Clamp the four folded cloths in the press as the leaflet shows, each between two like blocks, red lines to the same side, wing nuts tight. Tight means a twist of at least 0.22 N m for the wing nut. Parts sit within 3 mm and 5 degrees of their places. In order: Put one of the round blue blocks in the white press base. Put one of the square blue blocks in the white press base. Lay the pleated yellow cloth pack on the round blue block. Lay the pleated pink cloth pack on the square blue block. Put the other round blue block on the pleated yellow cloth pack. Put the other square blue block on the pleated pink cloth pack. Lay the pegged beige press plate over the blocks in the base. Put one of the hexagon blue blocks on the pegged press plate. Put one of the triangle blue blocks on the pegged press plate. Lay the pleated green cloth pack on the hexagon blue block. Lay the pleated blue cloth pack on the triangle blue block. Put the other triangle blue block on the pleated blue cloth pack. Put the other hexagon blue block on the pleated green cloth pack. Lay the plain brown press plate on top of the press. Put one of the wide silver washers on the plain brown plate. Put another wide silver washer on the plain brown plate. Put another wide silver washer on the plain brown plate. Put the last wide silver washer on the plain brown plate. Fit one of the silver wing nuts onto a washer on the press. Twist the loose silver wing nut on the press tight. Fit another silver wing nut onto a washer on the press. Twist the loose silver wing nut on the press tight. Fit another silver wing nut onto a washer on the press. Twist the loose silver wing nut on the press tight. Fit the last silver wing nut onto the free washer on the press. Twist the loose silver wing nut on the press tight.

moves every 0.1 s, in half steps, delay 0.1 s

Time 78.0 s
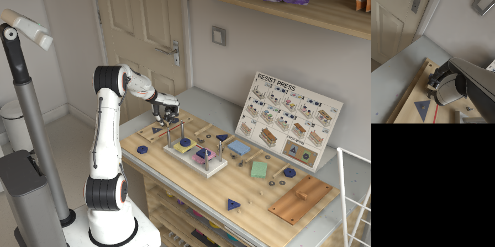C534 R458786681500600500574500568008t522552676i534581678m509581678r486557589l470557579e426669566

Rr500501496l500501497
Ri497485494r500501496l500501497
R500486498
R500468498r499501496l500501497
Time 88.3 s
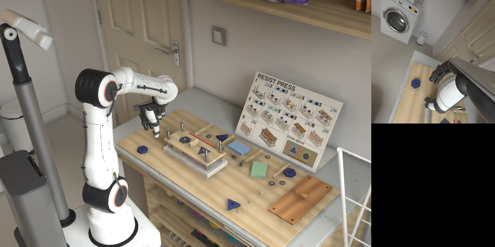C534 R444768633500600499459501591056t521528676i534605678m509605678r486557594l470556584e425651525

R447562511502514500500
R468546505504508501500
R488532500504504501500
R498516498
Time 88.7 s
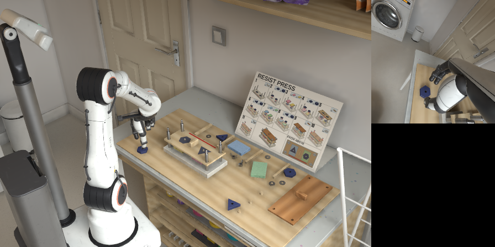C534 R434780635500600499468501595056t521528676i534605678m509605678r486557594l470555584e425652529

hold
hold
R502500498
hold
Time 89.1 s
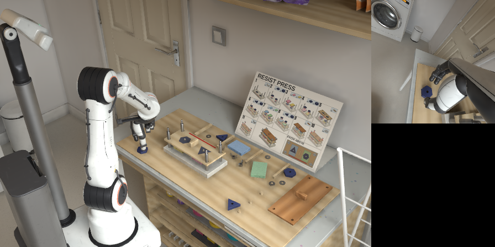C534 R434782636500600500468500595056t521528676i534605678m509605678r486557594l470555584e425652529

hold
hold
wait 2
R500516498
R502532498
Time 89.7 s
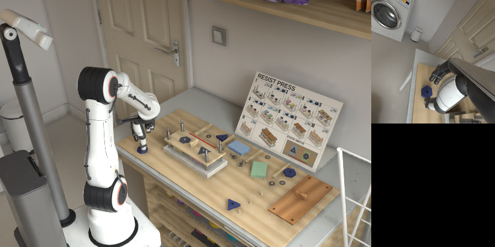C534 R434782636500600500468500595056t521528676i534605678m509605678r486557594l470555584e426652530

R502536498
R502526498
R500514498500502500500
hold
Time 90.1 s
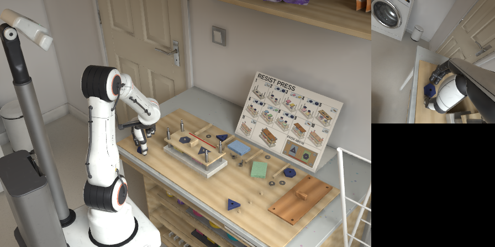C534 R434789636500600500468500595056t521528676i534605678m509605678r486557594l470555584e427653535

hold
Rt501503500i500498500m500497500
Rt501508500i500493500m500492500
Rt501512500i500489500m500489500
Rt501505499i500499500m499498499r500500499
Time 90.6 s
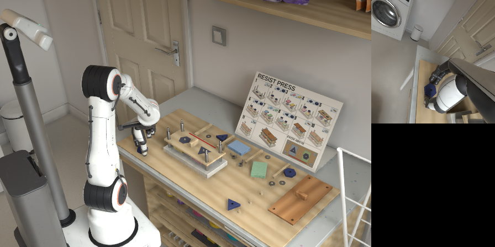C534 R434789636500600500469500595049t521530677i534600678m509600678r486557594l470555584e427653535

Rt501513498i499497500m499497499r500501496l500501497
Rt501517497i499495499m500495498r500500496l501501496
Rr500500496
Rt501512498r500500496l501501496
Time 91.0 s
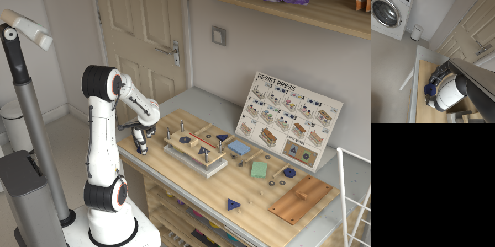C534 R434789636500600500469500595039t521537676i533597678m509597677r486557590l470556581e427653535

Rt501513497i499493498m499494498r500500496
Rr500501496l500501497
Rr500501496l500501497
R502498498
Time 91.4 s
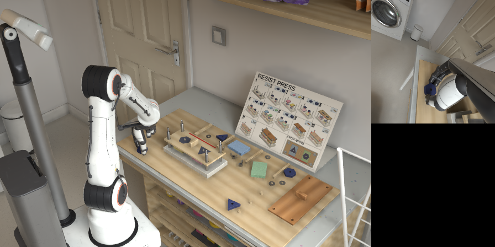C534 R434789636500600500469500595039t521537676i533597677m508596677r486558584l470558576e427653535

R500482498i500494499m500494499r500501496l500501497
R502460498500504500500
R511436496500516500500r499502498l500501497
R523424494500528500500
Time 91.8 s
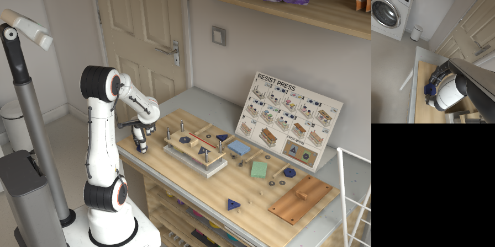C534 R434783636500600500471500596039t522537676i534597678m509596678r486558581l469559574e425652529

R535424494500536500500r499502499
R548428494500538498500
R557428492500540498500
R561428489500542498500
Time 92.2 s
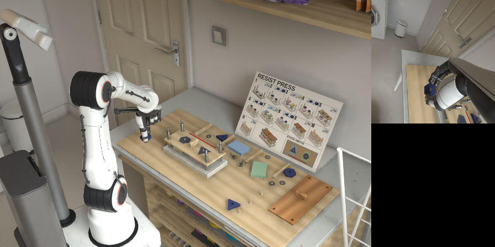C534 R443768634500600500498500600039t522537676i534597678m509596678r486560580l469559572e421650516

R567430490500544498500
R577438489498544498500
R589450487498546498500
R597470487500546498500
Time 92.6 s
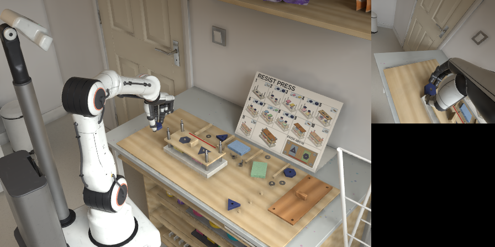C534 R460753632499600501535500594039t522537676i534597678m509596678r486560580l469559572e419650509

R599494487499546496500
R593524486497546496500
R575546487497542496500
R547560492499536496500
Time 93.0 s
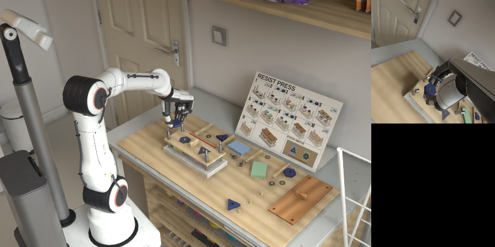C534 R478755629499600500561501579039t522537676i534597678m509596678r486560580l469559572e422650515

R521560494499526496500
R506548497499514496500
R502530498
R500514498
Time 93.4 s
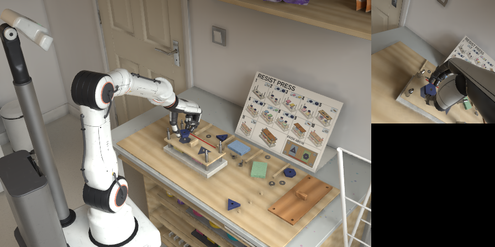C534 R482766629499600500573500569039t522537676i534597678m509596678r486560580l469559572e424650521

hold
hold
hold
hold
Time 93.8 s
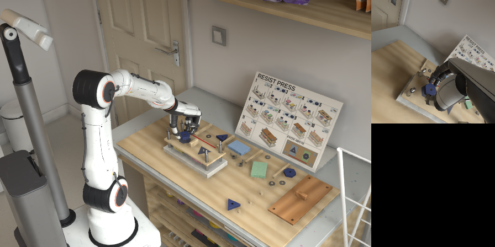C534 R482767629500600500573500569039t522537676i534597678m509596678r486560580l469559572e424650521

hold
R502500498
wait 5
R500500498
R500504498
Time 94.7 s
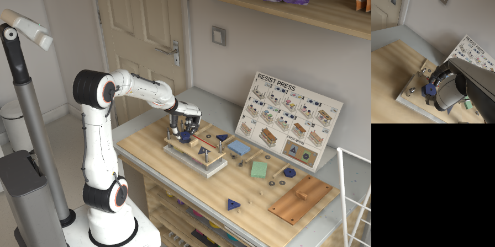C534 R482768629500600500573500569039t522537676i534597678m509596678r486560580l469559572e424650522

R499508496
R500510498
R500508498
R500508498
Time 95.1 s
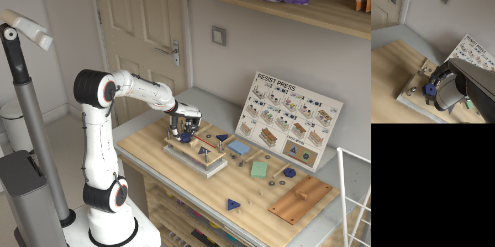C534 R482770629500600500573500569039t522537676i534597678m509596678r486560580l469559572e425651523

R499506496
R502508498m500493498r500501499
R502508498
R500508498
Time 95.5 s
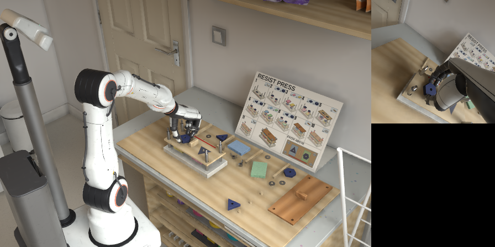C534 R482772629500600500573500569039t522537676i534597678m509596678r486561580l469559572e425651524

hold
R500498498
hold
hold
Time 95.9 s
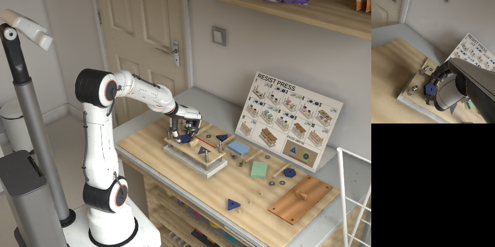C534 R482772629500600500573500569039t522537676i534597678m509596678r486561579l469559572e425651524

hold
hold
hold
Rt500506499i499497500m500496499
Rt500499500i500499500m500499500
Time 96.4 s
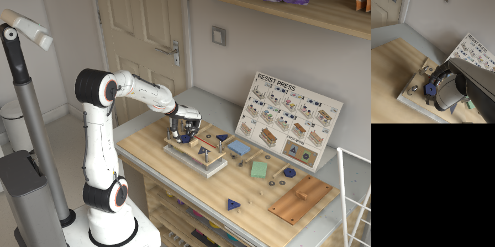C534 R482772629500600500573500569039t522536676i534597678m509596678r486561579l469559572e425651524

R500496498i500501500m500501500
Rt500499500i500502500m500502500
Rt500499500i500503500m500503500
R502494498t500498500i500503500m500503500
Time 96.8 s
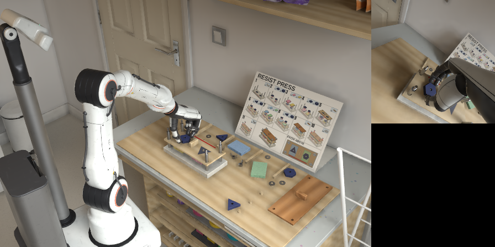C534 R482772629500600500573500569043t521535676i534599678m509599678r486561579l469559572e425651524

R501478496t500497500m500503500r500499501l500499501
R503460493500506500500r500498506l501498505
R507452481500524500500r500498505l501496506
R515452467500542500500r500498509l501498507
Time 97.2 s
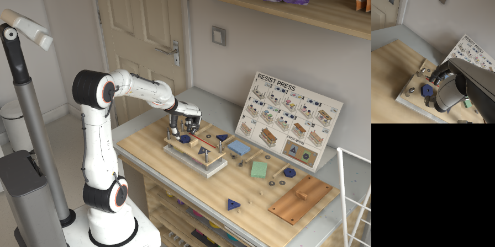C534 R483765627500600500578500563048t521532676i534601678m509602678r486559584l469557576e423650519

R524460453500552500500l500499504
R531470444498556500500r500499507
R532480438498558500500r500500503l501500502
R533482435498558500500r500500503l501500502
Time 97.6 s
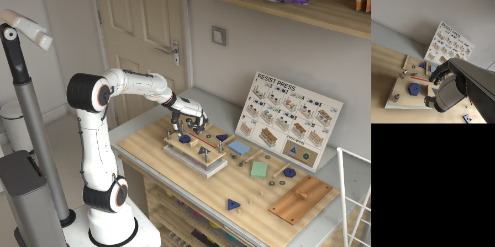C534 R489758616500600501596500526049t521532676i534601678m509602678r486557592l469556581e421650515

R533484435496556499500l501500502
R534484437496558499500l500500503
R534484437496558501500
R533486435496556501500
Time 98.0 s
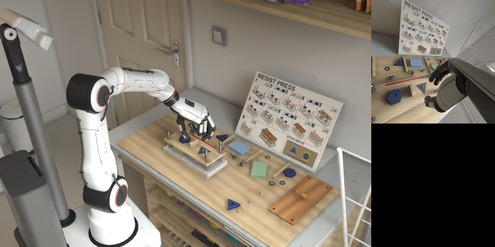C534 R496754602500600501599500484049t521532676i534601678m509602678r486557594l469556584e422650515

R531488436496558501500
R533490435496560499500
R534498437496556499500
R533508435498558500500
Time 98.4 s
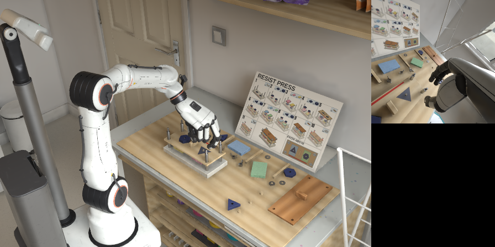C534 R502752589500600501583500444049t521532676i534601678m509602678r486557594l469556584e424650519

R533518435498558500500
R532526438496558501500
R530532440496558501500
R530536440498558500500
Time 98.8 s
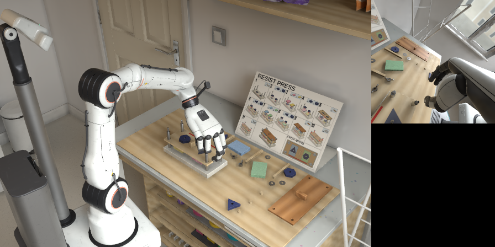C534 R510758574500600501546501411049t521532676i534601678m509602678r486557594l469556584e430651526

R531538442498558500500
R529536444498558500500
R529536444498558500500
R529536442498556498500
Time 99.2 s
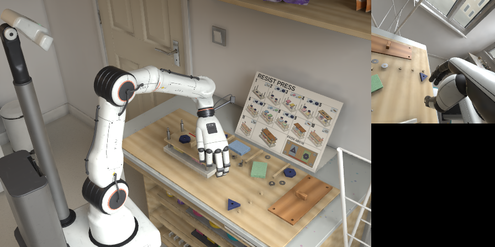C534 R516766562500600500504500400049t521532676i534601678m509602678r486557594l469556584e441655532

R527536443498556500500
R527534445500556500500
R527534445500554500500
R525534447500552500500
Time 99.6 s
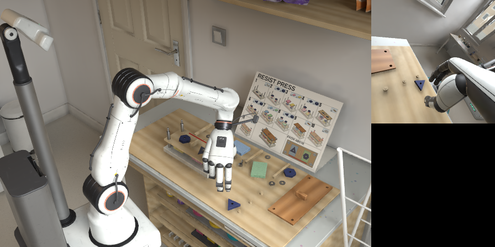C534 R522773552500600500467500406049t521532676i534601678m509602678r486557594l469556584e453659534

R521532458500546500500
R515530467500536500500
R509526480500524498500
R503520491500514498500
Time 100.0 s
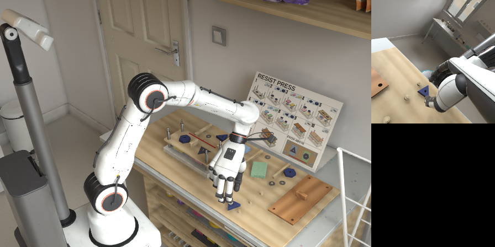C534 R525781544500600500441500419049t521532676i534601678m509602678r486557594l469556584e461663534

R500508498
R498502498500500500500
hold
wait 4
R496498501
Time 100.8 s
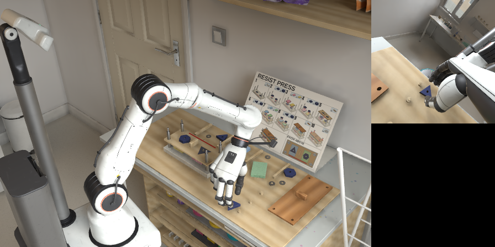C534 R525782544500600500440500420049t521532676i534601678m509602678r486557594l469556584e462664534

hold
hold
hold
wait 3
R500516498
